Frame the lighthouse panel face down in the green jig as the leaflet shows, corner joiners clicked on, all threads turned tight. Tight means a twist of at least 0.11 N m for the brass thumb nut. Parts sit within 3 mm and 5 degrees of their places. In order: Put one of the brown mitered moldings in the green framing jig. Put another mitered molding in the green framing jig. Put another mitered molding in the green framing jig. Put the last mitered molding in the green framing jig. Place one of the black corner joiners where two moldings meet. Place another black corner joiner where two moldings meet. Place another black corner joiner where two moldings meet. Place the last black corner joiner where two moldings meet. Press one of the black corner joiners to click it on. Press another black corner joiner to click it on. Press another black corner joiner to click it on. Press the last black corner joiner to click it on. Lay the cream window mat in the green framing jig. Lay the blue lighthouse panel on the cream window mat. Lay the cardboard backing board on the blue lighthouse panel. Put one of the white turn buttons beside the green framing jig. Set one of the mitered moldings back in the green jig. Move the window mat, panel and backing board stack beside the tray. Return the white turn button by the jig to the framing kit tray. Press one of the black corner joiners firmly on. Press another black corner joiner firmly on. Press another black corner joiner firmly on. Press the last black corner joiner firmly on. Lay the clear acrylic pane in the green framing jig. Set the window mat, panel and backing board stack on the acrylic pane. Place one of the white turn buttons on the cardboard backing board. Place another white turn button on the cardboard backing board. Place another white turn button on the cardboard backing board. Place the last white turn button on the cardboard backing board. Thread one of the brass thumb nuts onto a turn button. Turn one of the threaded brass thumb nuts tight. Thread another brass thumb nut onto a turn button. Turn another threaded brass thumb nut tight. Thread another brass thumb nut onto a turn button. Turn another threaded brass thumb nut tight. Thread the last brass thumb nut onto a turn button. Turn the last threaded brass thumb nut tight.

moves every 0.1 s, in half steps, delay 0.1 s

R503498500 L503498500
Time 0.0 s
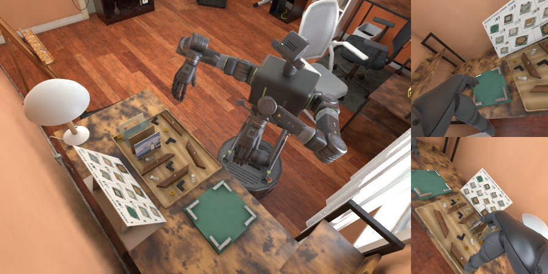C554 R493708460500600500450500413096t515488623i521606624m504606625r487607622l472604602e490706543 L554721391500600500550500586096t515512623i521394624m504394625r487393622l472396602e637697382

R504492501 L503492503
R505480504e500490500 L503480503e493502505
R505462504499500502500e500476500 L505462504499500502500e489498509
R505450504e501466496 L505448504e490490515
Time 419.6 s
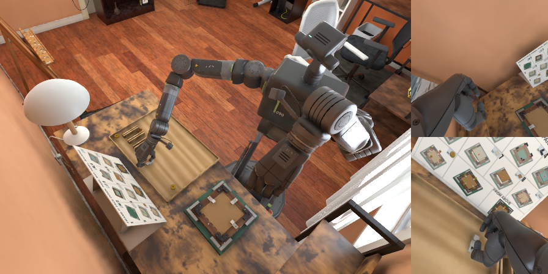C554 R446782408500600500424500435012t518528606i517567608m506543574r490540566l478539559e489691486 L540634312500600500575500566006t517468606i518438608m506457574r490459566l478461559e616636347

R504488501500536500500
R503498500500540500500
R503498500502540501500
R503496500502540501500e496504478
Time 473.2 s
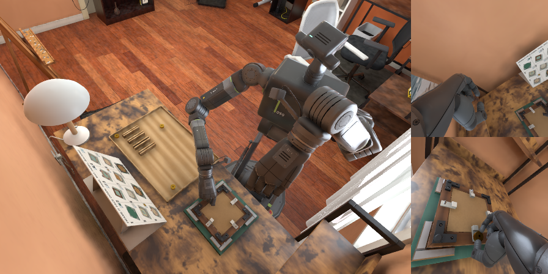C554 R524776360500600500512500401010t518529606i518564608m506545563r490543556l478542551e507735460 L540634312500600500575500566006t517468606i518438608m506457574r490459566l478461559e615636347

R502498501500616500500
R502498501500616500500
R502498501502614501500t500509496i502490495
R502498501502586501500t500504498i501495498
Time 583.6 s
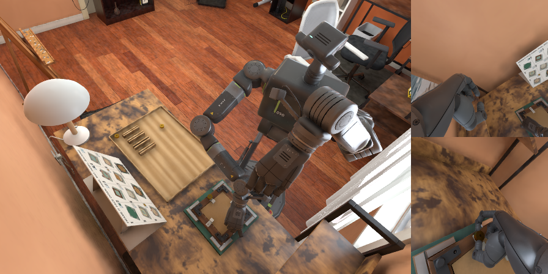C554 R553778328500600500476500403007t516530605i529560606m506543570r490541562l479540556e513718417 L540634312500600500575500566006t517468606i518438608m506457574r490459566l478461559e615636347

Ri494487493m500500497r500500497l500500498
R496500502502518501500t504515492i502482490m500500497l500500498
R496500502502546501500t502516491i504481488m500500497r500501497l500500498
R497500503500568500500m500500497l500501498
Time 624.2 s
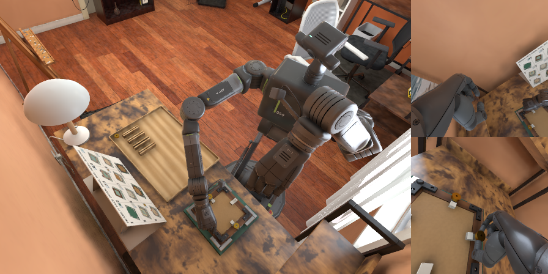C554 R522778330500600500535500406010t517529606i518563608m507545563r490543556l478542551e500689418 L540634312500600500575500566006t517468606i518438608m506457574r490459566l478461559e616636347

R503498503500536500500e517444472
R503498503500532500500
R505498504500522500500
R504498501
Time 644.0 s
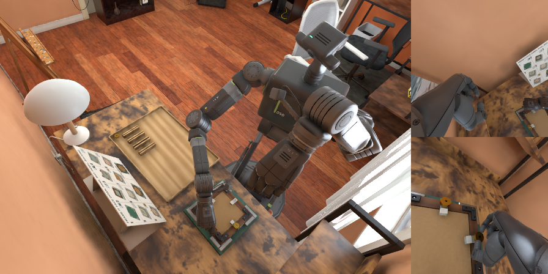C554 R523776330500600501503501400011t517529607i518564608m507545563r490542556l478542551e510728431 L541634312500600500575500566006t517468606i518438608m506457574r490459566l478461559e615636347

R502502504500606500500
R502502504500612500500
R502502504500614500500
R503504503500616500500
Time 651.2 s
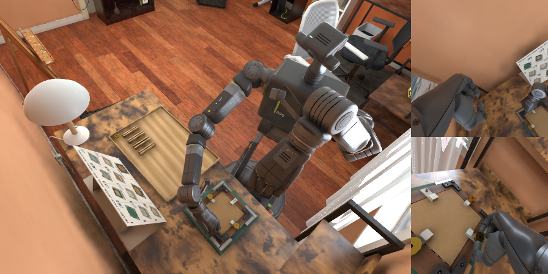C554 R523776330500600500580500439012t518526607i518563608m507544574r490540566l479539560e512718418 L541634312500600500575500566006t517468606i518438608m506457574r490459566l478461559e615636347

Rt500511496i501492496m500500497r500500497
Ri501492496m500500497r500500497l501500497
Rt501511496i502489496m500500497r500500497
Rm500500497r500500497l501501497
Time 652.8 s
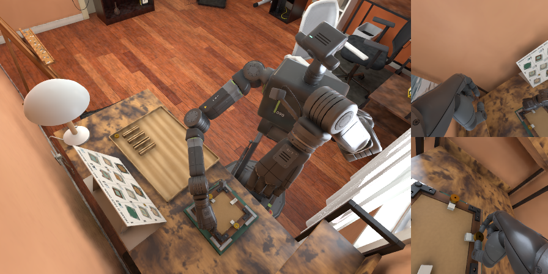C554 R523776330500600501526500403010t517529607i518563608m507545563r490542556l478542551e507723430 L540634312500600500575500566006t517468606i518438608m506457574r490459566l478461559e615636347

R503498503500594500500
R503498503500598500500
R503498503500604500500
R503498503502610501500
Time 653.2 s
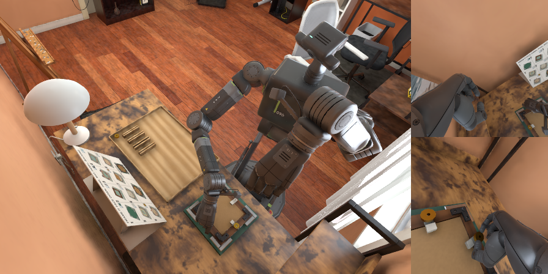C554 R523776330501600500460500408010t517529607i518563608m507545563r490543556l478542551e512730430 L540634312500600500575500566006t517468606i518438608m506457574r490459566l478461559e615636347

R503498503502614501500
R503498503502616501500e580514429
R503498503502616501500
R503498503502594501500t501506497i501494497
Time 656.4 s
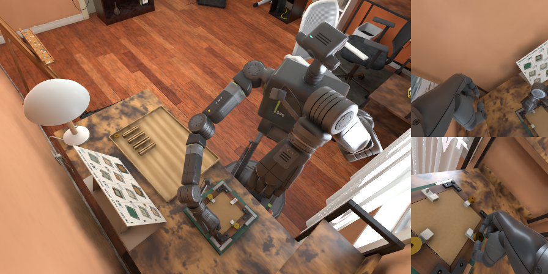C554 R523776330500600500580500439011t518528606i518564607m506544572r490540565l478539558e512717417 L541634312500600500575500566006t517468606i518438608m506457574r490459566l478461559e615636347

R502498501500518500500t500506497i501494497m500500497r500500497l501501497
R502498501502552501500t500506497i501493497m500500497r500500497
R502498501500578500500t500507497i501492497m500500497r500500497l500500498
R502498501500586500500t500508496i501492496m500500497r500501497l500500498
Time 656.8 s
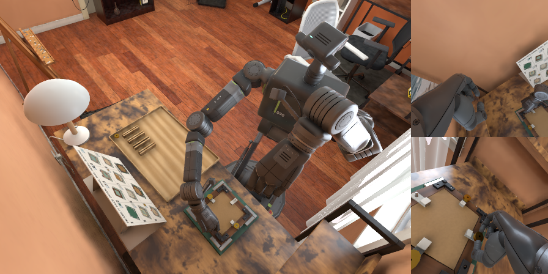C554 R523776330500600501558501419010t518529606i518564607m506544568r490540560l479540555e508720424 L541634312500600500575500566006t517468606i518438608m506457574r490459566l478461559e616636347

R502498501498584499500t501511496i502489496m500500497l500500498
R502500501500584500500t501511495m500500497r500501498l500501498
R503500503500588500500
R503500503500590500500m500501498r500501498l500501499
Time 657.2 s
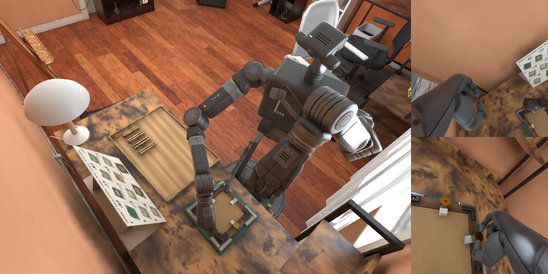C554 R523776330500600500511500401010t517529607i519564608m506544565r490541558l478541552e506722430 L541634312500600500575500566006t517468606i518438608m506457574r490459566l478461559e615636347

R503500503500598500500
R503500503501608498500
R503500503500612500500
R503502503500614500500
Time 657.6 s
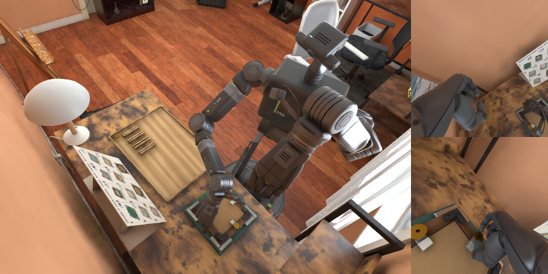C554 R523776330500600500445500417010t517529607i519564608m506545563r490542556l478541552e512729429 L540634312500600500575500566006t517468606i518438608m506457574r490459566l478461559e615636347

R503502503503614500500
R505502504503612500500t502509496i500490496r500501499l500500499e585498420
R505500504503580500500t501504498i500496498
R505498504t500499500i501500500r500499500l500500501
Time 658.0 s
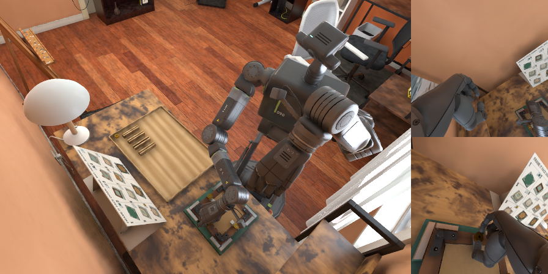C554 R523776331500600499402500481010t517529607i518564608m506545563r490543556l478541551e530732413 L541634312500600500575500566006t517468606i518438608m506457574r490459566l478461559e615636347

R503498503503476500500i501501500r500499501l500500501
R502498501503424500500t499497500i500502500
R497498503502394501500t500497500i500502500e421498569
R497498503500386500500t500496500i500503500
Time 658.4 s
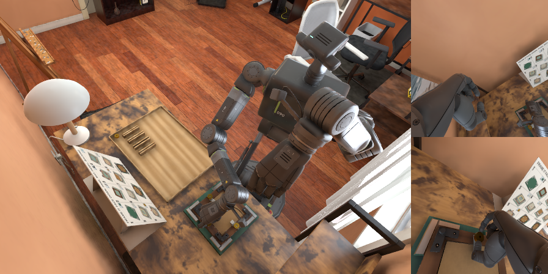C554 R523776330500600500411500455013t516527607i519566608m506545563r490542557l478541552e527732417 L541634312500600500575500566006t517468606i518438608m506457574r490459566l478461559e615636347

R499498502500384500500t500498500i499503500m500499504r500499504l500500501
R503498500500388500500m500499507l501498505e434466548
R501496498498392499500i498501500m500499507l501499504
R501496498498400499500t501500500m500500506r500500505
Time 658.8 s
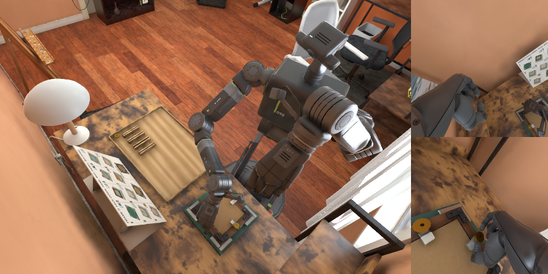C554 R523776330499600501478501402017t516524607i518569608m506543570r490541561l478540556e509726430 L541634312500600500575500566006t517468606i518438608m506457574r490459566l478461559e616636347

R498494499498406499500m500500504l500500502
R500496500498410499500r500500504e482460481
R500494497498416499500t500501500i500498500l501499503
R500496497500414500500t500505500i500494500m500500501
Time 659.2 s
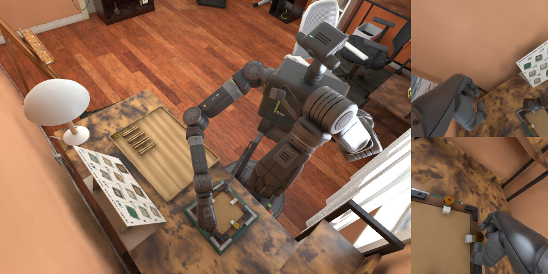C554 R523776330499600501532501405017t517524607i517569608m506543574r490541565l478540558e505720430 L540634312500600500575500566006t517468606i518438608m506457574r490459566l478461559e616636347

R503496497500410500500i501494500
R504496498498420499500i501494500
R506498500498452499500i500500499
R503500503500482500500t500501499i500497498m500500499
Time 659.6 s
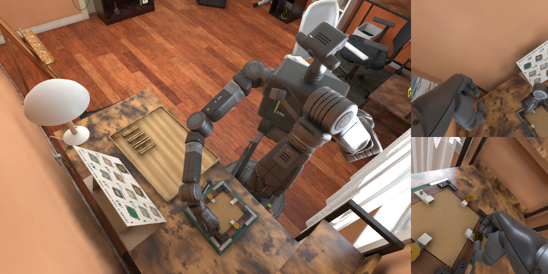C554 R523776330500600500579500438010t517528607i518563608m506543574r490541566l479539559e511716418 L541634312500600500575500566006t517468606i518438608m506457574r490459566l478461559e616636347

Rt500502498i501497498m500500498r500500498l500500498
R502500501t500503499i501495499m500500497r500500497
Ri501494498m500500497l500500498
Rt500504498m500500497r500500497l500501498
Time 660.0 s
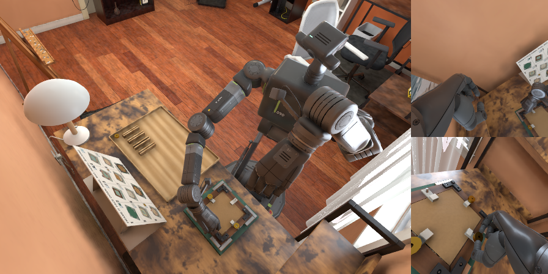C554 R523776330500600500580500439010t517528607i518563608m506543571r490541563l479539557e511716417 L541634312500600500575500566006t517468606i518438608m506457574r490459566l478461559e616636347

Ri501493497m500500497
R502502501500524500500t500505497r499501498l500501498
R502502501500558500500t500506497i501492496m500501498r499501498l500500498
R500502503500582500500
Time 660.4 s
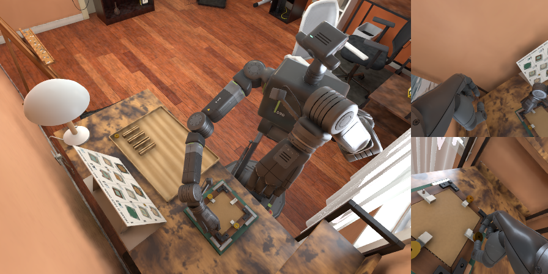C554 R523776330500600500568501427010t518528607i518563608m506544568r490541561l478540555e509717421 L541634312500600500575500566006t517468606i518438608m506457574r490459566l478461559e615636347

R500500503498588499500t500507497i501491496m500500498r500501498l500500498
R502500504498586499500
R502502504500586500500t501508496i502489495m500500498r500501498l500501499
R503502503500588500500
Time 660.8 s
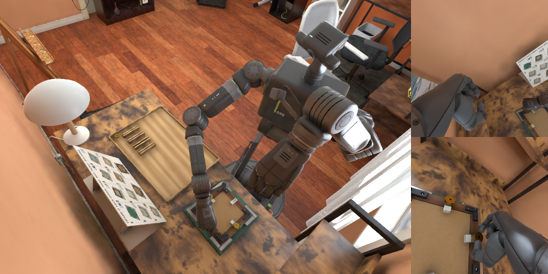C554 R523776330500600501515501401010t517529607i518563608m506544566r490542558l478541553e505720430 L541634312500600500575500566006t517468606i518438608m506457574r490459566l478461559e615636347

R505502504500592500500t501509495i502488494m500501498r500501498l501501499
R505502504500600500500
R505502504500610500500
R505502504499614502500
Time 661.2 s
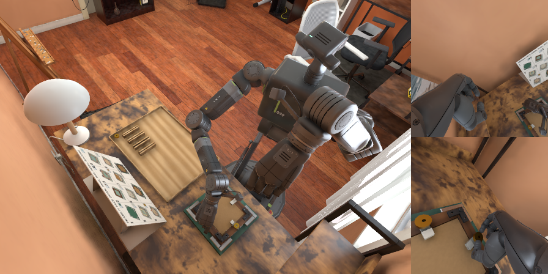C554 R523776330500600501451501413010t518529607i518563608m506545564r490543557l479542552e511727428 L540634312500600500575500566006t517468606i518438608m506457574r490459566l478461559e615636347

R505502504499616502500
R506502502500616500500
R506502502500608500500t501507497i502491496m500500499r500500499l500500499
R506500502500570500500t500503499i500497499l500500499
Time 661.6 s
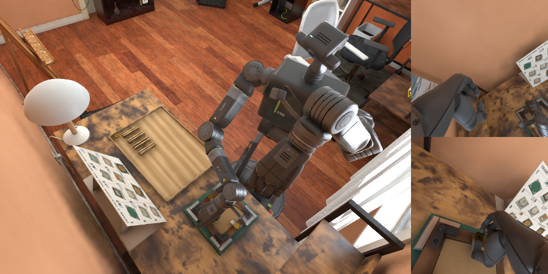C554 R523776331501600500406501465010t517529607i518563608m506545564r490543557l479542552e523731418 L541634312500600500575500566006t517468606i518438608m506457574r490459566l478461559e615636347

R504500501502530501500t500499500i500501500m500500501r500500501l500500501
Rt500498500i500501500m500500501r500500501l500500501
Rt500497500i500502500
Rt500497500i500503500
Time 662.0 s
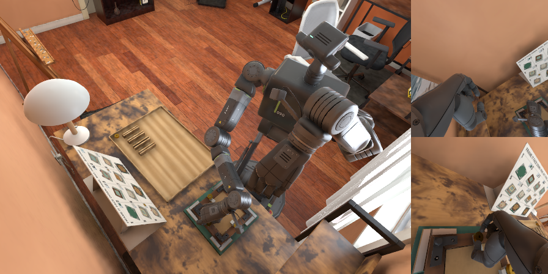C554 R523776331500600501401500486012t517528607i518565608m506545564r490543557l478542552e531730412 L541634312500600500575500566006t517468606i518438608m506457574r490459566l478461559e615636347

Rt500497500i499504500
hold
R502498501497494500500m500499504r500500502l500500501
R500496500497458500500m500500506r500497504l501497503e461500530
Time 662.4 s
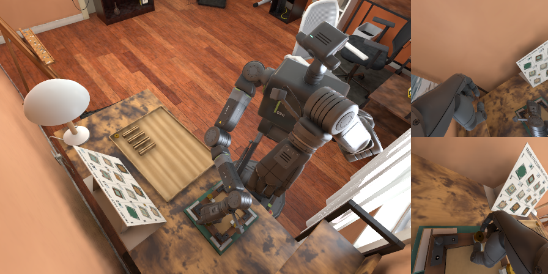C554 R524776331500600500401500484017t517524607i517569608m506545565r490543558l478542552e530731412 L541634312500600500575500566006t517468606i518438608m506457574r490459566l478461559e616636347

R499496502500416500500m500500506r500497504l500499503
R496496502502392501500t500501500m500499505r500500502l500499502
R499498502500386500500m500499504r500500502l500500502e421484569
R500498500498386499500r500499503
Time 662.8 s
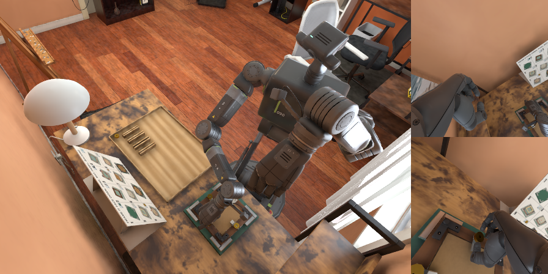C554 R523776330500600501431501428016t517525607i517569608m506543573r490541562l478540556e516729424 L541634312500600500575500566006t517468606i518438608m506457574r490459566l478461559e616636347

R500496500498388499500r500499503l501500502
R501494498497394500500r500500502
R501494498497402500500r500500502l500500502
R501496498498410499500e473458495
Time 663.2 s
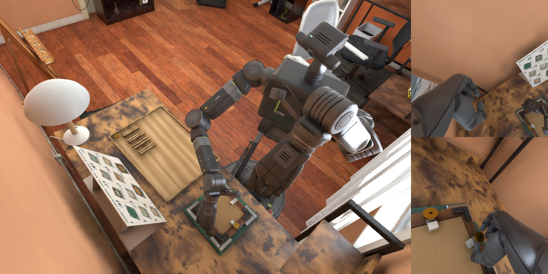C554 R523776330499600501489501401016t517525607i517569608m506543574r490540565l479540558e508725430 L540634312500600500575500566006t517468606i518438608m506457574r490459566l478461559e616636347

R500496497498414499500r500500501
R500494497498416499500t500501500i500498500l501500501
R501496498498414499500t500505500i501495500
R503496500500414500500
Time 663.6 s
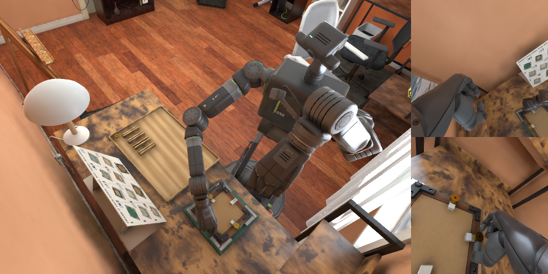C554 R523776330500600501547501412015t517526607i517568608m506543574r490540566l479539559e505718427 L540634312500600500575500566006t517468606i518438608m506457574r490459566l478461559e615636347

R504496498497422500500i500495500
R504498498497452500500t500497500i500499500
R503500500500482500500t500502498i501496498m500500499r500500499l500500499
Rm500500497r500500497l500500498
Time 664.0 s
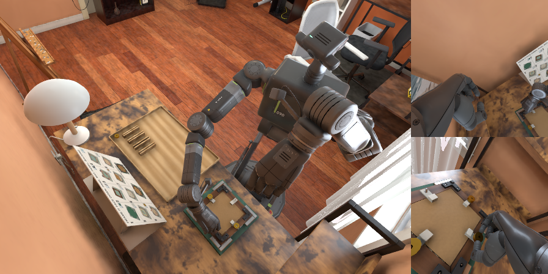C554 R523776330500600500580500439011t518527607i518563608m507543574r490540566l479540559e511716417 L541634312500600500575500566006t517468606i518438608m506457574r490459566l478461559e615636347

Rt500504499l500500497
Rt499504499i500496499m500500497r500500497
Rt500504498i501495498r500501498l500500498
Rt500505498i501494498m500500498r500501498
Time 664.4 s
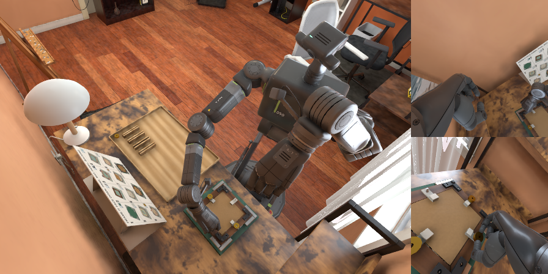C554 R523776330500600500579500439010t518528607i518563608m507544570r490540563l479540556e511716417 L541634312500600500575500566006t517468606i518438608m506457574r490459566l478461559e616636347

R502500501500524500500t500506497m500500498r500501498l500501498
R502500501500558500500e466508548
R502500504500582500500t500507497i501493497m500501498r499501498
R502500504498586499500e472512553
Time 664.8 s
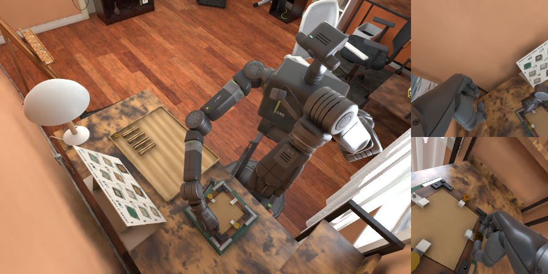C554 R523776330500600501556501417010t517529607i518563608m507544568r490541560l479541554e506717424 L541634312500600500575500566006t517468606i518438608m506457574r490459566l478461559e615636347

R503500503498582499500t500508496i501491496m500500498r500501498l500500499
R503500503500582500500
R503500503500584500500t502509495i502490495m500500498r500501498l500501498
R503500503500588500500
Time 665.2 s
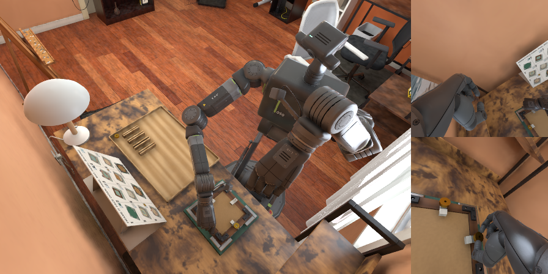C554 R523776330500600501509501400010t517529607i518563608m507544566r490542558l478541553e504718430 L540634312500600500575500566006t517468606i518438608m506457574r490459566l478461559e616636347

R503500503500596500500t502511495i502489495m500501498r500501498
R505500504500606500500
R505500504500614500500
R505500504502616501500
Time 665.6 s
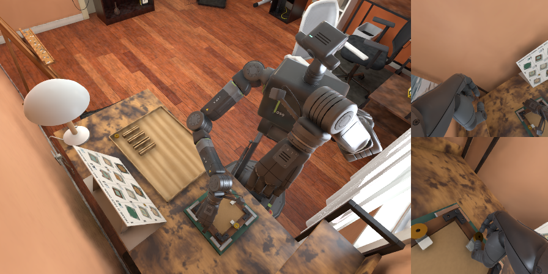C554 R523776330501600500445500416010t517529607i518563608m507545564r490543556l478542552e510725428 L540634312500600500575500566006t517468606i518438608m506457574r490459566l478461559e615636347

R506500502502614501500e580514427
R506500502502610501500t501509496i501491496m500500499l500500499
R506500502502578501500t501504498i501496498
Rt500499500i500501500m500500501l500500501
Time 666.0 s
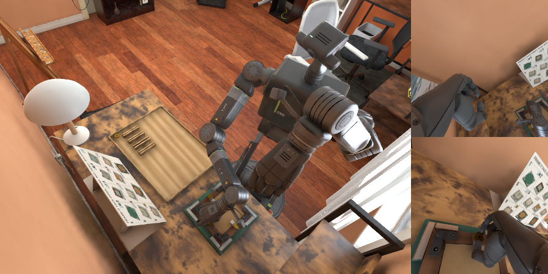C554 R523776331501600499403500477010t517529607i518563608m507545563r490543556l478542551e525729415 L541634312500600500575500566006t517468606i518438608m506457574r490459566l478461559e615636347

R502498501502474501500m500500501l500500501
R502498501502424501500t500497500i500501500e442498548
R500498503502394501500t500497500i500502500
R499498502500386500500t500496500i500504500
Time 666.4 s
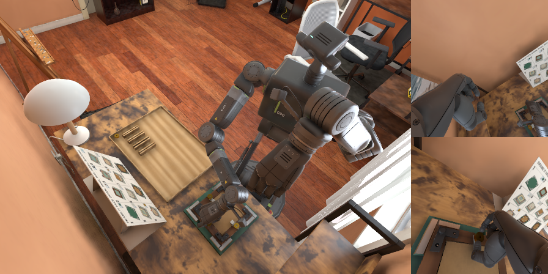C554 R523776330500600500416500446014t517526607i518566608m507545564r490543556l478542552e519729420 L541634312500600500575500566006t517468606i518438608m506457574r490459566l478461559e616636347

R500498500500386500500t500498500m500500501r500499501e428476562
R500496500500388500500m500499505r500498503l501498503
R501494498498394499500i499501500m500500506r500497504l501499503
R500494497498404499500m500500506r500499506l501498505
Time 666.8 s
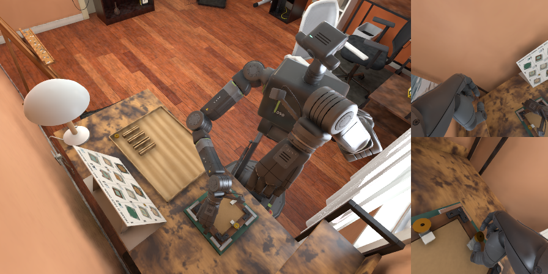C554 R523776330500600501477501403017t517524607i517569608m507544568r490541559l478540554e507723430 L541634312500600500575500566006t517468606i518438608m506457574r490459566l478461559e615636347

R501496498498410499500m500499505e472456499
R501496498498414499500m500499504r500500504l500499504
R497494497497418500500l500500502
R500496497498420499500t501505500i501495500r500500502
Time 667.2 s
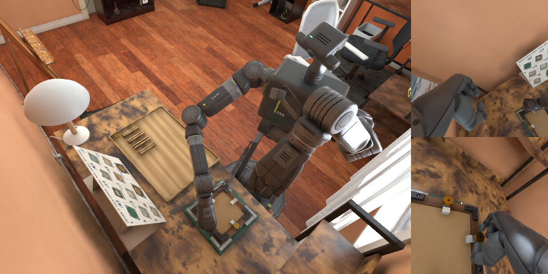C554 R523776330499600501536501407017t517524607i517569608m507544574r490540565l478539559e504716428 L540634312500600500575500566006t517468606i518438608m506457574r490459566l478461559e615636347

R501496498500418500500
R504498498500416500500t500504500i500495500
R504496498498438499500i501495500
R504498501t499498499i500499499
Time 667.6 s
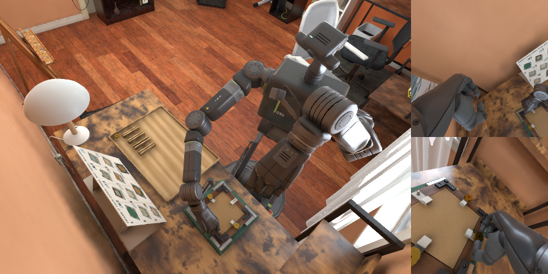C554 R523776330500600500578500437011t518528607i518564608m507544574r490541566l478539559e510715418 L541634312500600500575500566006t517468606i518438608m506457574r490459566l478461559e615636347

Rt500504497i501496497m500500498r500500499l501500499
R502500501t500506497i501496497m500500497r500500497l501500497
Rt500503499i500499500m500500497
Ri500497500m500500497r500500497
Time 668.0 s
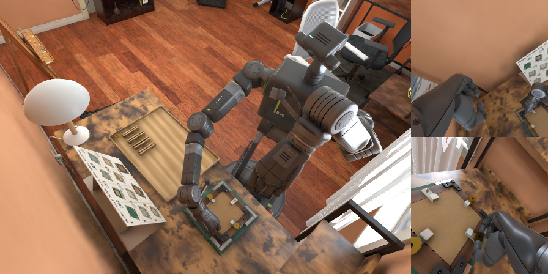C554 R523776330500600500579500439010t518528606i518564607m507544571r490540563l479539557e510715417 L540634312500600500575500566006t517468606i518438608m506457574r490459566l478461559e616636347

Rt500503498i500496499m500500497l500501498
R503500500499512502500r500501498
R502500501500544503500t500504497i501495498m500500498
R502500501500574500500t500505497r499501498l500501499
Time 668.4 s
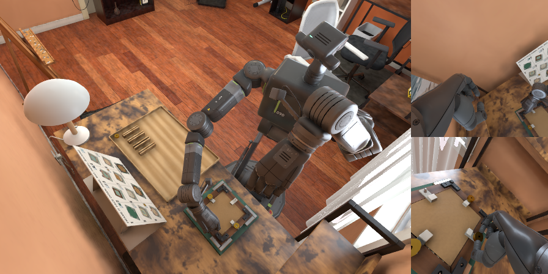C554 R523776330499600500572501431010t518528607i518563607m507544568r491541561l479540555e508715420 L541634312500600500575500566006t517468606i518438608m506457574r490459566l478461559e615636347

R502500504498586499500
R503500503498582499500t500506497i501494498m500501498r500501498l500500498
R503500503500578500500
R505500504501580498500t501507496i501492497m500500498r500501498l500500499
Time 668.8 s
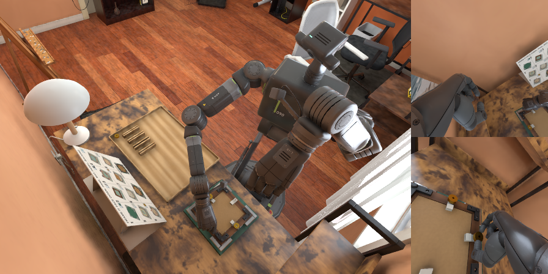C554 R523776330500600500530500405010t517529607i518564607m507544566r490542559l478541553e504716428 L540634312500600500575500566006t517468606i518438608m506457574r490459566l478461559e615636347

R505500504500582500500
R503500503500588500500t502511495i502489496m500500498r500500498l500501499
R506500502500600500500
R506500502500610500500
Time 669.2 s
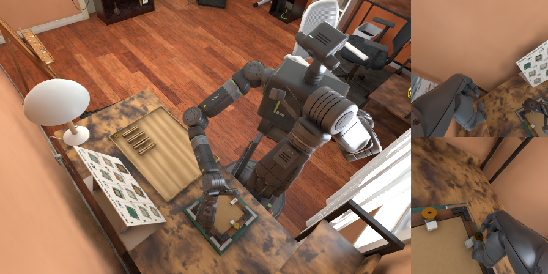C554 R523776330500600501464501407010t517529607i518563607m507544564r490542557l478541552e507722429 L540634312500600500575500566006t517468606i518438608m506457574r490459566l478461559e615636347

R506502502500614500500
R506502502500614500500e573522434
R506502502502614501500
R506502502502604501500t501507497i501493498
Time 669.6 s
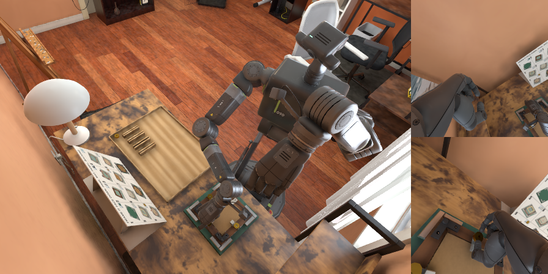C554 R523776331501600500409501459010t517529607i518563607m507544563r490542557l478542552e521727417 L541634312500600500575500566006t517468606i518438608m506457574r490459566l478461559e615636347

R506500502502562501500t500502499i500498499
R504498501502512501500t500499500i500501500
R503498500502452501500t500498500i500501500
R500498500500410500500t500497501i500502500e430494559
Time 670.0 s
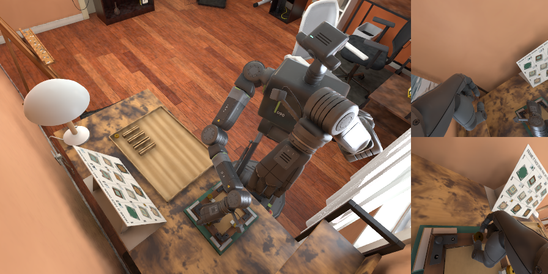C554 R523776330500600500404500473012t517528607i518565607m507544563r490542557l478542552e525728414 L541634312500600500575500566006t517468606i518438608m506457574r490459566l478461559e615636347

R499500502500390500500t500497500i500502500
R499496502499388502500t500497500i500503500
R500496500497386500500i499503500m500499505r500499502l500500502e430470559
R501496498498388499500m500499507r500498506l501498505
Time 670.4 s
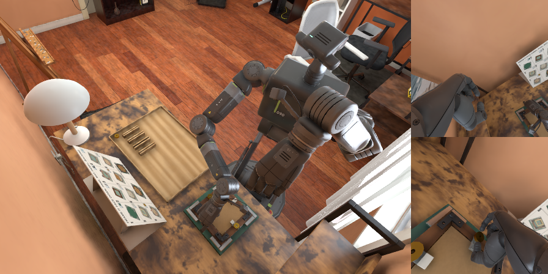C554 R523776330499600501450500413017t517524607i518568607m507544565r490542557l478542552e510724427 L541634312500600500575500566006t517468606i518438608m506457574r490459566l478461559e616636347

R501496498498398499500t500500499m500499507r500500505l500499504
R501494498498406499500m500500505r500500503
R498494499498414499500m500500504r500500502l500500502e478458494
R498494499498420499500
